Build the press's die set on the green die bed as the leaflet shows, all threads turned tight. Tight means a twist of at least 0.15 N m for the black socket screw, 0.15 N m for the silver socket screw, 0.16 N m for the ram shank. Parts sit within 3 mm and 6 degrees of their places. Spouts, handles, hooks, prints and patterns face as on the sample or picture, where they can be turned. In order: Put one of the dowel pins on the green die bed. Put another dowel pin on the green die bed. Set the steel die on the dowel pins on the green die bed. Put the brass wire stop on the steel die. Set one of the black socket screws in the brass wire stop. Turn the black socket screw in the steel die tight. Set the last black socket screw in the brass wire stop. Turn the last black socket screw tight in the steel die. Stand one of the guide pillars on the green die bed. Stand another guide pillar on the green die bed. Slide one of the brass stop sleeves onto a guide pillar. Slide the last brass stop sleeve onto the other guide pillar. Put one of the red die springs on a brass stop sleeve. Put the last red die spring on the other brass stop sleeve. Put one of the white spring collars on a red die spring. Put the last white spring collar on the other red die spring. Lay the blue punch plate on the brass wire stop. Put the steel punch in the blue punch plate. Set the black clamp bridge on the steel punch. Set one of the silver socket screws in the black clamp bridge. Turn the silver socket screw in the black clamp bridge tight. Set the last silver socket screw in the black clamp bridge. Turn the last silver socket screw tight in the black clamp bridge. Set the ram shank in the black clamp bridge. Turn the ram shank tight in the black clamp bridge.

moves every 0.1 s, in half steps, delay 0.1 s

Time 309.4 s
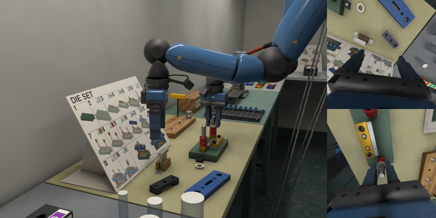C514 R548595546500600500408500539027e622538576 L497577472500600500489500401094e576528472

R500482500 L566550546500458500460
R501456502 L580558554500458500460
R501428502 L587564557500458500500
R503414505 L585566558501458502500
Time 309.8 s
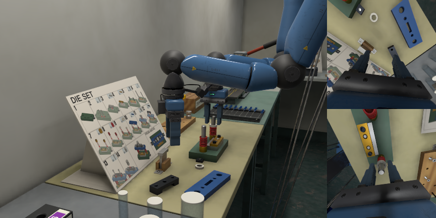C514 R548590546500600500408500539042e622538576 L511588482500600500519500402058e590534475

R503424517 L577568554501458502500
R503446531 L568566545502460499500
R503476552 L544558529502464499500
R501504567 L520544514500472500500
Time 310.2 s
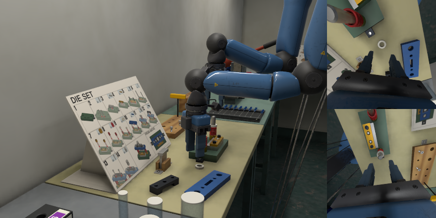C514 R549574550500600500408500539042e621538576 L528603494500600500549500413047e605537476

R485524582 L506524506500484500500
R466534591
R449536590
R440536586
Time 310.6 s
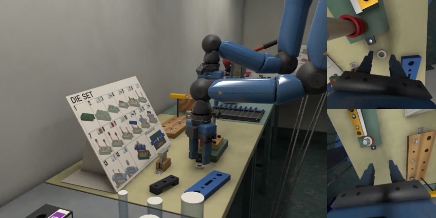C514 R546578568500600500408500539042e623538578 L531609496500600500560500420047e607537476

R440538579
R444542569
R460542550
R477538528
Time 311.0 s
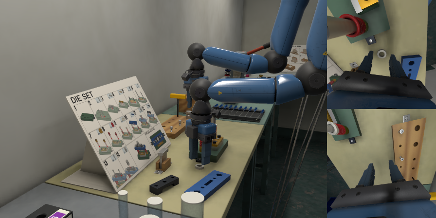C514 R533587585501600500408501539042e612536581 L530609495500600500560500420047e607537476

R490522511
hold
hold
hold
